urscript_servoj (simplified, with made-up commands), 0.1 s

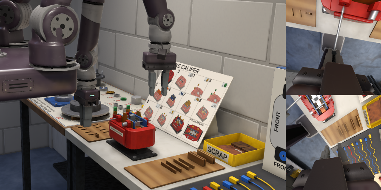R joints 0 15 31 108 0 26 -70, 393 -193 256, 1 0 -100, 94 -34 1, 28. L joints -42 32 43 111 0 -7 42, 249 21 111, 0 0 -100, 0 -100 0, 13. Torso joints 850. Base. Camera -314 -1185 557, 53 81 -25, 84 -54 4
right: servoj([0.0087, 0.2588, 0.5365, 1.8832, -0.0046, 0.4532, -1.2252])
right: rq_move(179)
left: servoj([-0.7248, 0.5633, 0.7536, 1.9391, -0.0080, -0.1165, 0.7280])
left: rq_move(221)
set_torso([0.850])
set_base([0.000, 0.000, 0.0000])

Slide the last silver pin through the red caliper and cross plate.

right: servoj([0.0086, 0.2580, 0.5367, 1.8841, -0.0047, 0.4528, -1.2251])
left: servoj([-0.6997, 0.5719, 0.7390, 1.9193, 0.0006, -0.0925, 0.6941])
left: rq_move(255)
set_base([0.000, 0.000, -0.0001])
